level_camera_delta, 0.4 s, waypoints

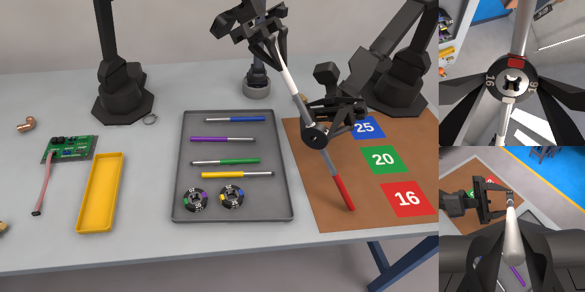R 114 322 505, 45 79 -41, -60 -6 -80, 16. L 203 456 436, -60 -2 -80, 68 -54 -50, 59. Camera 647, -2 75 67, 100 2 0

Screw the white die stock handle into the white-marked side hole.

R503499502541570463490 L500500500500500500490
